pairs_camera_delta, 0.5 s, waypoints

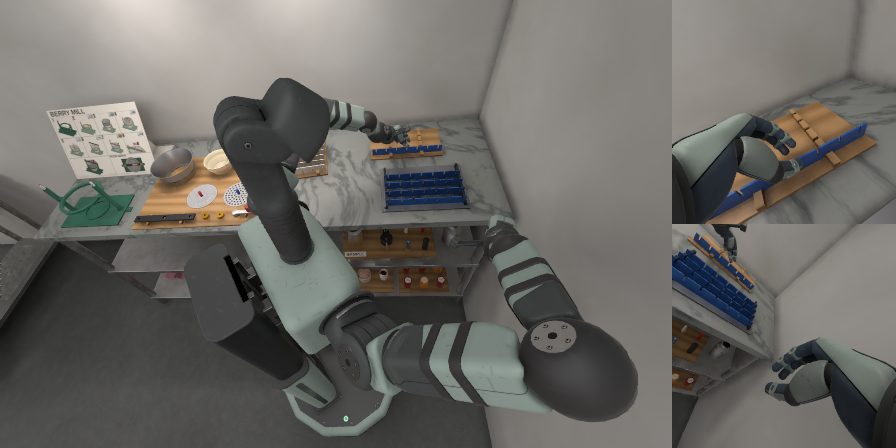R 382 37 751, 21 44 87, 44 -84 32, 14, tips 13 26 105, 20 53 106, 5 52 106, -9 34 55. L 274 -314 1173, 67 45 58, -6 82 -57, 14, tips 13 -26 104, 20 -52 105, 5 -53 105, -8 -34 55. Base. Camera 862, -13 -58 -81

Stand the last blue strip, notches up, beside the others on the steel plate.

R: position x=+0 y=+0 z=+0 grip=+1 thumb thumb_x=-1 thumb_y=+0 thumb_z=+0 index index_x=+0 index_y=+0 index_z=+0 middle middle_x=+0 middle_y=-1 middle_z=+0 ring ring_x=+0 ring_y=+0 ring_z=-1 | L: position x=+3 y=+12 z=+19 grip=-2 thumb thumb_x=+0 thumb_y=-1 thumb_z=+0 index index_x=+0 index_y=+2 index_z=+0 middle middle_x=+0 middle_y=+0 middle_z=+0 ring ring_x=+0 ring_y=+0 ring_z=+0 | base forward=+0 left=+0 turn_left=+0.0
